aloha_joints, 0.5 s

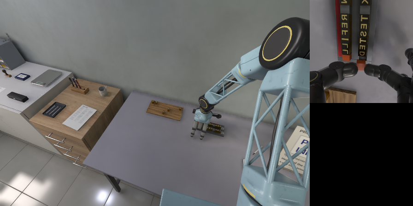R joints 4 42 15 116 -42 18 -130, 679 83 805, 17 -1 -99, -98 7 -17, 10, tips 0 -19 158, 30 94 177, 0 15 160, -30 94 176. Torso joints 493. Camera 18 224 1645, 67 17 -72, 25 -97 0
[0.071, 0.726, 0.269, 2.028, -0.736, 0.314, -2.261, 0.07, 0.000, -0.019, 0.158, 0.030, 0.094, 0.177, 0.000, 0.015, 0.160, -0.030, 0.094, 0.176, 0.493]

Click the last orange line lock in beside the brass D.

[0.022, 0.734, 0.219, 2.030, -0.762, 0.286, -2.221, 0.00, 0.000, -0.014, 0.155, 0.030, 0.095, 0.176, 0.000, 0.007, 0.156, -0.030, 0.094, 0.176, 0.493]
